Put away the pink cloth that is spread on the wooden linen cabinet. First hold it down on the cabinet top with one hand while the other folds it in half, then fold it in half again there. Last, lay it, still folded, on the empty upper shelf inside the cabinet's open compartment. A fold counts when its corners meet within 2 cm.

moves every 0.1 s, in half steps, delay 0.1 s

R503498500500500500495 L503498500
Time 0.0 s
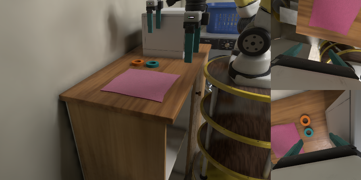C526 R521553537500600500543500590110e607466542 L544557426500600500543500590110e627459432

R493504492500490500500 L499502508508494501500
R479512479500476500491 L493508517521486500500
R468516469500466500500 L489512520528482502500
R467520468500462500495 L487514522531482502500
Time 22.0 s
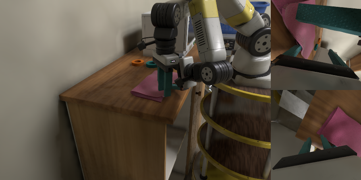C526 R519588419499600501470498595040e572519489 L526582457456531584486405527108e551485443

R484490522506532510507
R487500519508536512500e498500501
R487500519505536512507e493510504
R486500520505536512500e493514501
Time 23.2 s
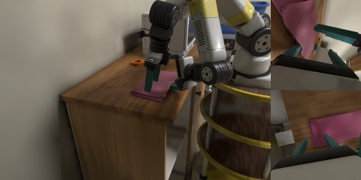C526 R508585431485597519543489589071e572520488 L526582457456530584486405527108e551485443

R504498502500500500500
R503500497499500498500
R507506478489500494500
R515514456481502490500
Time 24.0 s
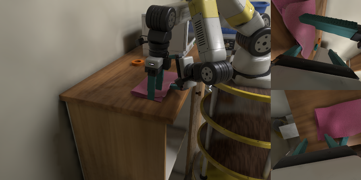C526 R510589421493600505544498590071e573526484 L526582457456530584486405527108e551485443

R508520488
R503516495
R502512499
R503510497
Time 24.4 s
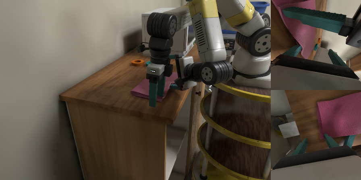C526 R511594417493600504544500590071e573529482 L526582457456530584486405527108e551485443

R502506499
R502500499
R503488503
R501474510
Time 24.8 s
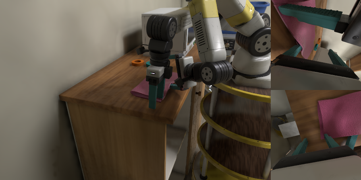C526 R511596416494600504544500590071e574531480 L526582457456530584486405527108e551485443

R497468524
R493468535503500503500e487484527
R489474546511500506500
R491482550518498508500
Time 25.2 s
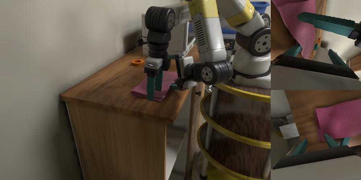C526 R509590422492600505544499590071e572527485 L526582457456531584486405527108e551485443

R492488552520498511500
R492492546518500511500
R496494530511500506500
hold
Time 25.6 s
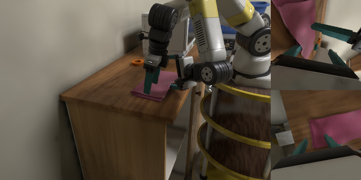C526 R507587432485597518544490589071e571522489 L526582457456530584486405527108e551485443

hold
hold
L501496502
L504490502
L517492498
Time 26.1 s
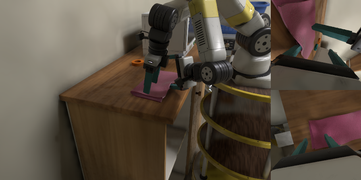C526 R507587432484597519543489589071e571522489 L526582457456531584486405527109e551485443

L532496494
L545496488e516494473
R503498503 L554496483e523492462
L552494471
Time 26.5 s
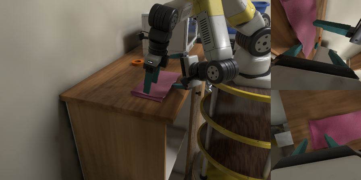C526 R507587432484597519543489589071e571522489 L531581455456531584485405527110e554483440

L544494462
L536492459
L527492461e512504471
L516494476e510502481
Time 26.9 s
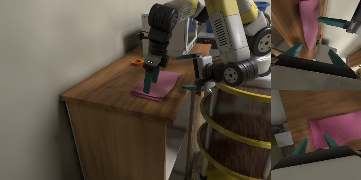C526 R507587432484597519543489589071e571522489 L541580448455531584485405527110e558483432

Le502502493
hold
hold
hold
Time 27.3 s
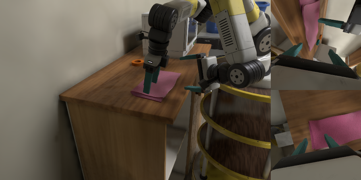C526 R507587432484597519543489589071e571522489 L542579444456531584485405527110e559483430

Le518492487
Le537482473
Le545480469
Le542484472
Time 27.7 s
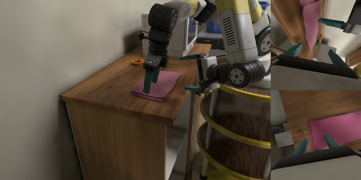C526 R507587432484597519543489589071e571522489 L542579444456531584486405527110e563481427

Le540486473
Le539488475
Le536492477
hold
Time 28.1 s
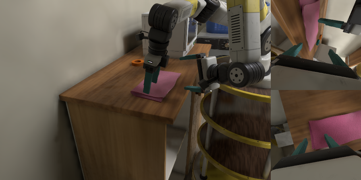C526 R507587432484597519543489589071e571522489 L542579445456531584486405527110e573477421

hold
hold
hold
R507520505 L514496507
R509542508 L525496513
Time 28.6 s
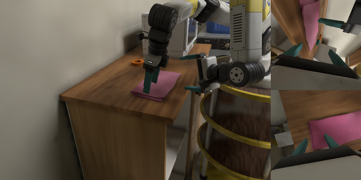C526 R507587432484597519543489589071e571522489 L542579444456531584485405527110e575477420

R508544509 L534498521499502498500
R505534503498500501497 L539502524497506500500
R503520503 L538518523497508500500
R504508502 L531536518499508498500
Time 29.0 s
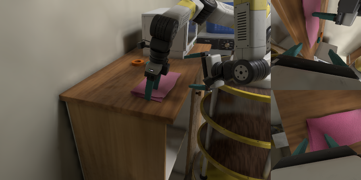C526 R508595433484597519544489589071e569523492 L547579448457532584485405528110e577475420

R507504508502500499485 L519548513499508498500
R509502513502500499490 L509552511497508500500
R510500518500500500490 L505550509
R511500519500500500490 L502544509499502498500
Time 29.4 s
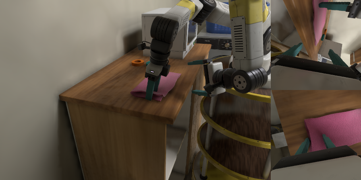C526 R508597434484597519543490590056e568522494 L552588451462533586487406530110e571482415

R511500519500500500490 L499532511499502498500
R512498516502500499490 L499522511
R509498516500500500490e495500515 L501512507
R510498515500500500490e493500517
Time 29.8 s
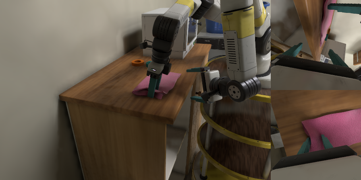C526 R510597438484597519543490590046e568519499 L552597453464534587487406531110e566489412

R508498512500500500490 L501498502
R504500505500500500490
R503500500500500500490
R503500500500500500490
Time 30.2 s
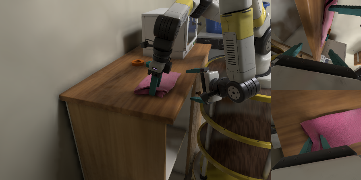C526 R511597440484597519543490590036e567518502 L552597454464534587487406531110e565489412

R503498500500500500490
R504498502500500500490
R503500500498500501490
R501500502498502501490
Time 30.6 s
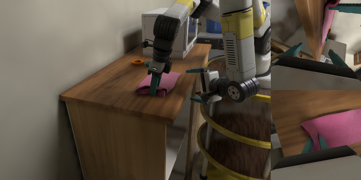C526 R511597440485597519543489590028e567518501 L552597454464534587487406531110e565489412

R501500502500500500490
R503500500500500500490
R503500500500500500490
R503500500500500500490
